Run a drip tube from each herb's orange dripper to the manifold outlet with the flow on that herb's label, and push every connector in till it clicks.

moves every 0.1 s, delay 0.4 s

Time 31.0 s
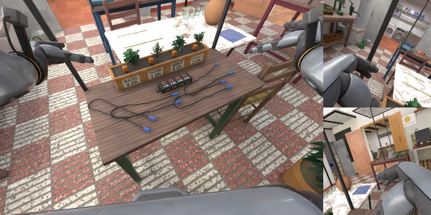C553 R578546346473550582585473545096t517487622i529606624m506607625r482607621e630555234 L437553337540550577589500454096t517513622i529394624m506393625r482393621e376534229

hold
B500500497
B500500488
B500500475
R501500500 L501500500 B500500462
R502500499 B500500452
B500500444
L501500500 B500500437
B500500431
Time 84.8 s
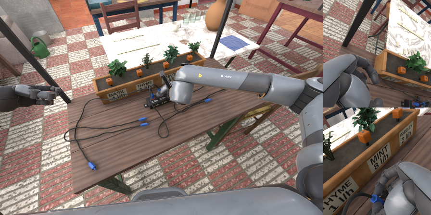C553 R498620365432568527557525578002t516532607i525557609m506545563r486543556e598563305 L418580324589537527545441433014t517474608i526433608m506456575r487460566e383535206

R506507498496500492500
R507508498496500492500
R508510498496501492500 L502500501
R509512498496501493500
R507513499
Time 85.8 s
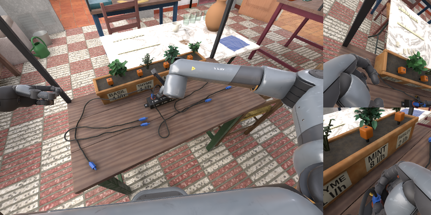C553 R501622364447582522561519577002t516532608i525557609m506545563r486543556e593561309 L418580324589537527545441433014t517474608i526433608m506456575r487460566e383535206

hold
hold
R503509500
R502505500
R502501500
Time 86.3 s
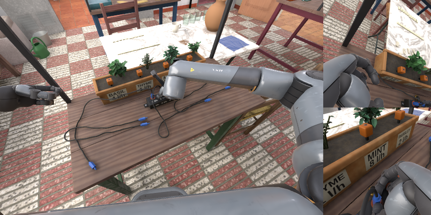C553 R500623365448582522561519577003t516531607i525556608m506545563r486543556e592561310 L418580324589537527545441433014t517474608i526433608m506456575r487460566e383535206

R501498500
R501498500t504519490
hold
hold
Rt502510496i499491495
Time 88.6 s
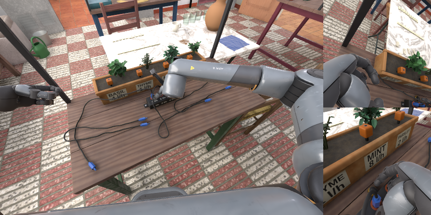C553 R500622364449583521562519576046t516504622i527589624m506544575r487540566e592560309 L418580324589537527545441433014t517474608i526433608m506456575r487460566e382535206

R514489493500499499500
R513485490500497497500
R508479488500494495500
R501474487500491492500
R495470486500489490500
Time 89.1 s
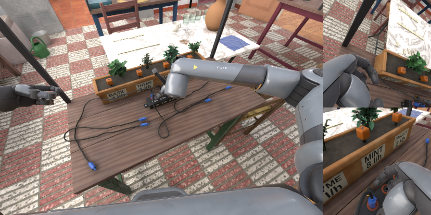C553 R503620363448583521562519576046t516504622i527589623m506544575r487540567e595559308 L418580324589537527545441433014t517474608i526433608m506456575r487460566e383535205

R492468486500488488500
R490468486500487487500
R488470486500486488500
R485475486500486488500
R481484487500487488500
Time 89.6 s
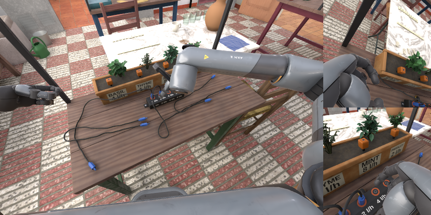C553 R506608356456589515553512584046t516504622i527589623m506544575r487540567e599550306 L418580324589537527545441433014t517474608i526433608m506456575r487460566e382535206

R475494488500487488500
R470503490500487488500
R467508490501487488500
R468512490501486488500
R471516490500486488500
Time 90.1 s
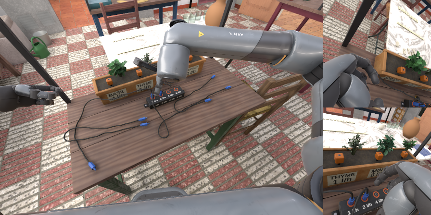C553 R499594348476597507531501595046t516504622i527589623m506544575r487540567e591541311 L418580324589537527545441433014t517474608i526433608m506456575r487460566e382535206

R477521492500487488500
R483527493501487488500
R488529494501487489500
R491528495500488490500
R494524496500491492500
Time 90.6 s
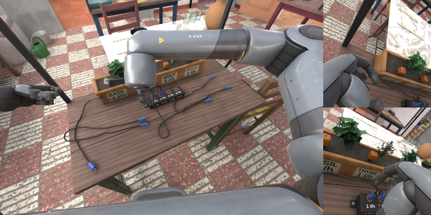C553 R483599342498600504505496600046t516504622i527589623m506544575r487540567e572541319 L418580324589537527545441433014t517474608i526433608m506456575r487460566e383535206

R497517498500494495500
R498509499500497498500
hold
R500500499500500500500
hold
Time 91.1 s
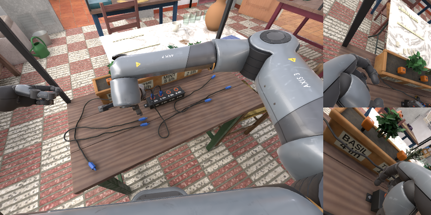C553 R477614339518598506482497598046t516504622i527589623m506544575r487540567e559544320 L418580324589537527545441433014t517474608i526433608m506456575r487460566e383535205

hold
R500504500501500497500
R499509500502500494500
R498515500503500491500
R497520499504501489500
R498519499503501492500
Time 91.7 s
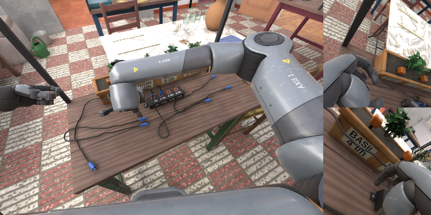C553 R477616338520598507479497598046t516504622i527589623m506544575r487540567e558545321 L418580324589537527545441433014t517474608i526433608m506456575r487460566e382535206

R500515500502500496500
R501511500
R501507500
hold
hold
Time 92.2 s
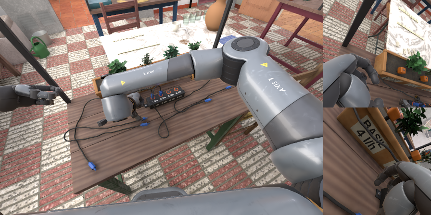C553 R476624338535593512479495598046t516504622i527589623m506544575r487540567e548548320 L418580324589537527545441433014t517474608i526433608m506456575r487460566e383535205

Rt501500500
hold
hold
hold
R501502500500501500500i500496495
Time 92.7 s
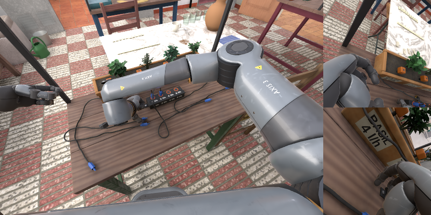C553 R476627339536593512479495598046t516503622i527589623m506544575r487540567e546549320 L418580324589537527545441433014t517474608i526433608m506456575r487460566e383535206

R501504500i499490487
R501504501501501500500i499488486
R502505501501502500500i499490491
R502506502501502500500i499490497
R502507502t501504501i500501501
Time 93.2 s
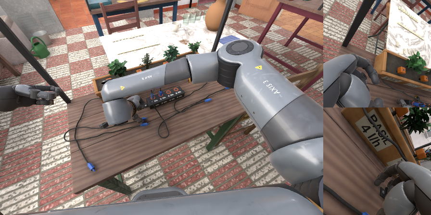C553 R476628339536593512480495598046t516503622i527588622m506544575r487540567e546550320 L418580324589537527545441433014t517474608i526433608m506456575r487460566e382535206

R503508501501501501500t502514501i500498500m500500498r500500498
R504509501502502501500t503526499i499493497m500500497r500500497
R504510502503503500500t505534497i499486494m500500497r500500497
R504511504504504500500m500500497r500500497
R503511505504505501500t507524492i499490495m500500497r500500497
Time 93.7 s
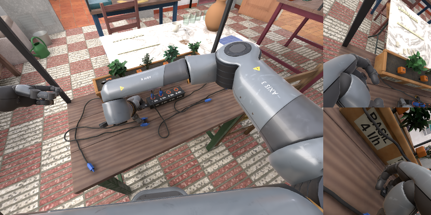C553 R476628339536593511482495598039t514502622i526572609m506544575r487540567e546550320 L418580324589537527545441433014t517474608i526433608m506456575r487460566e383535206

R502511504504505501500t507515485i499493498m500500497r500500497
R501510503504506501500t506508486m500500497r500500497
R500506501504506501500t504499491i500498501m500500497r500500497
Rt503505493i499492502m500500497
R500502498501501500500t502504497i499493502m500500497r500501498
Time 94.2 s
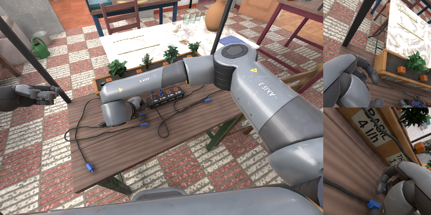C553 R477629339536593511489493599006t512529619i525559604m506544570r487541562e544552320 L418580324589537527545441433014t517474608i526433608m506456575r487460566e382535206

Rt501503499
Rt501500500i499496500m500501498r500501499
Rt502499500i500496499r500501499
Rt502498500i500497499m500501500 L500500500
Rt501498500i500498500m500500502r500500501
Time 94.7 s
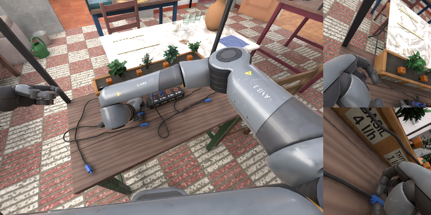C553 R477631340536593512497488599002t516531607i525556605m506544565r487541558e542553319 L418580324589537527545441433014t517474608i526433608m506456575r487460566e382535206

Rt501500500i500497500m500499503r500499503
Ri500497499m500499503
Rt501503500i500495498
Rt501504499i500494497
hold
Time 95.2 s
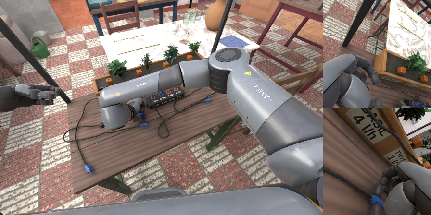C553 R477632339536593512497488599005t517529607i525555607m506545564r487542557e542553319 L418580324589537527545441433014t517474608i526433608m506456575r487460566e382535205

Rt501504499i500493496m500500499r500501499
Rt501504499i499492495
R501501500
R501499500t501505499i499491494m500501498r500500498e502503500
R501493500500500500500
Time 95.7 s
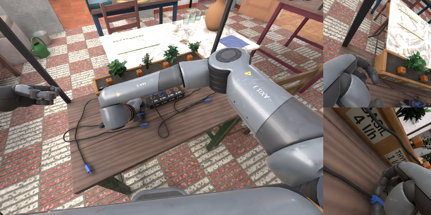C553 R477631339536593512497488599003t516530607i525555608m506544567r487541560e542553319 L418580324589537527545441433014t517474608i526433608m506456575r487460566e383535206

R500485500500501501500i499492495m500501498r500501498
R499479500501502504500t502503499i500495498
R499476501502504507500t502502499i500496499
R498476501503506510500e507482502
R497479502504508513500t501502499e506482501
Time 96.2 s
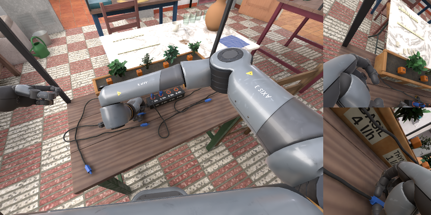C553 R478629339536593512497488599004t516529608i525554607m506545565r487542557e543554319 L418580323589537527545441433014t517474608i526433608m506456575r487460566e383535205

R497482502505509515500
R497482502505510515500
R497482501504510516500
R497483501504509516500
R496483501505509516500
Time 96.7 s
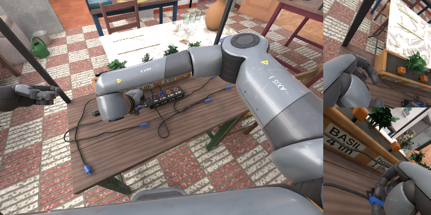C553 R476617340519597514511483598004t517529608i525554608m506545564r486543557e547546320 L418580324589537527545441433014t517474608i526433608m506456575r487460566e383535205

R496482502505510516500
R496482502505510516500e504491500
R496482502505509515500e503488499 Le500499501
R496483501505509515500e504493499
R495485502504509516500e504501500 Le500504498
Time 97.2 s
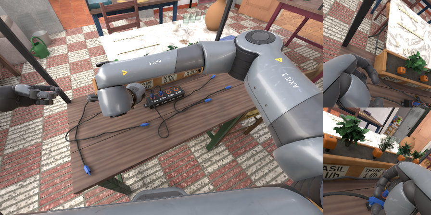C553 R473607340492597522534482592004t517529608i525554608m506545564r486543557e552544320 L418580324589537527545441433014t517474608i526433608m506456575r487460566e382535205

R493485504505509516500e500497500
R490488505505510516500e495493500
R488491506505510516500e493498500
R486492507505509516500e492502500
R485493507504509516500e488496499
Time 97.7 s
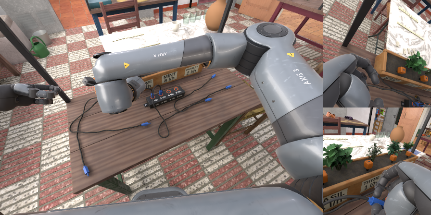C553 R469597342468589534554488583004t517529608i525554608m506545564r486543557e555541320 L418579324589537527545441433014t517474608i526433608m506456575r487460566e383536205

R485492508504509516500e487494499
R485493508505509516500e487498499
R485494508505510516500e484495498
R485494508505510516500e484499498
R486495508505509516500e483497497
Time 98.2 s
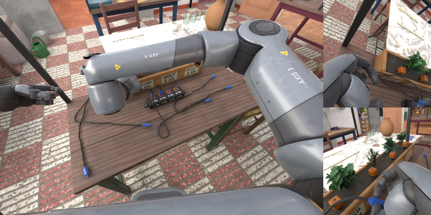C553 R461592346451573548571501571004t517529608i525554608m506545564r486543557e551539320 L418580323589537527545441433014t517474608i526433608m506456575r487460566e382535205

R488500508504509515500e484498497
R489503508504508514500e484501497
R492505507504507512500e486501497
R495505505503505508500e492501498
R498503503501502505500e495499499
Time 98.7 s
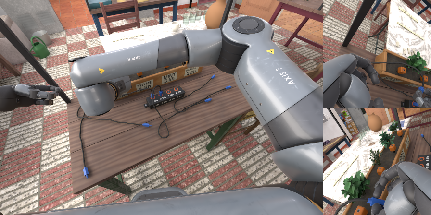C553 R453588352442551564580518558003t517529608i525554608m506545564r486543557e542537319 L418580323589537527545441433014t517474608i526433608m506456575r487460566e383535205

R500501501500501502500
hold
hold
R500500500
R499501502501500500500
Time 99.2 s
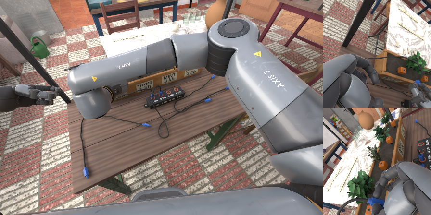C553 R449590355441538572581529551003t517529608i525554608m506545564r486543557e536538317 L418580323589537527545441433014t517474608i526433608m506456575r487460566e383535205

R497502506502500501500
R493503510503499502500
R490505515505499503500
R489507519507499504500e486501496
R488507520507499504500i500496497e484500495
R488505518506499504500t500503498i499495496e486505496
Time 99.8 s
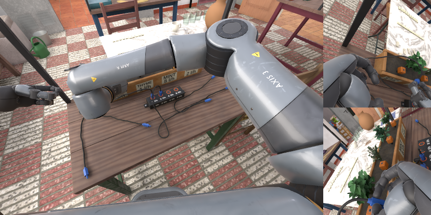C553 R449591356441536572581529551003t517529608i525554608m506545564r486543557e535538317 L418580324589537527545441433014t517474608i526433608m506456575r487460566e382535205

R491506515505500503500t500504498i499494495e489507496
R494506511504500502500t500505498i499493495
R497506505t501502499i500496497m500500499
R500506501501500501500i500497498
R501505499m500499500
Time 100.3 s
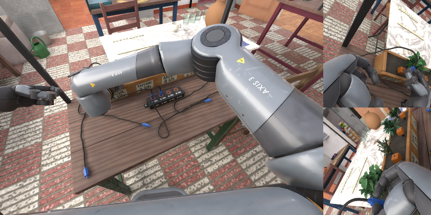C553 R442594366438524575578528556003t517529608i525554608m506545564r486543557e528541315 L418580324589537527545441433014t517474608i526433608m506456575r487460566e383535205

R501504499m500500501e496496498
R501504499e494493497
R500503500e497496498
Rt500503499i500495497e499498499
Rt500504498i500494496
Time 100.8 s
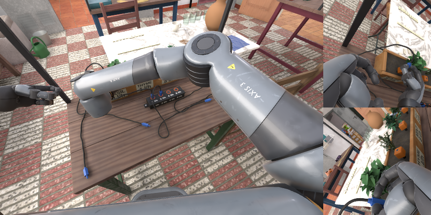C553 R440596369437519576577528557003t517530608i525554608m506545563r486543557e526543314 L418580324589537527545441433014t517474608i526433608m506456575r487460566e383535205

Rt500503499i500495497m500500499
Rt500504498i500495496
R501500499t500505498i500493495
R501498500499500500500t500506498i500492495
R499496501497500499500t499507498i499491494
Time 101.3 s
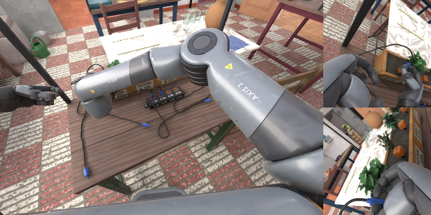C553 R440598369437519576577528557004t517529608i525554608m506545564r486543557e524542313 L418581324589537527545441433014t517474608i526433608m506456575r487460566e382535206

R497495503494501497500t500506498i500493495
R497497504493501496500t501503498i500496497
R498501502495500497500i500497498
R499504501498500499500t502504498i500495497
R500506500
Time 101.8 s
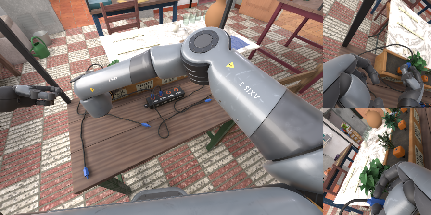C553 R440597369438521575578529556003t516529608i525554608m506545563r486543557e524541313 L418580324589537527545441433014t517474608i526433608m506456575r487460566e382535205

R500506500t501505498i500493495
R500505500
R500504500
Rt500506498i499492495
Rt500507497i499491494
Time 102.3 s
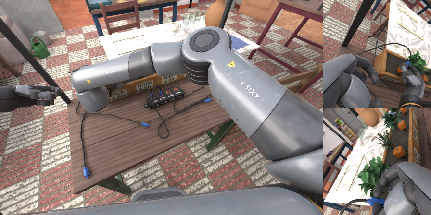C553 R439598370439530574579529553003t517530608i525554608m506545563r486543557e524541313 L418580324589537527545441433014t517474608i526433608m506456575r487460566e382535206

hold
Rt501506498
R500503500
R500501500
R501498499499500500500
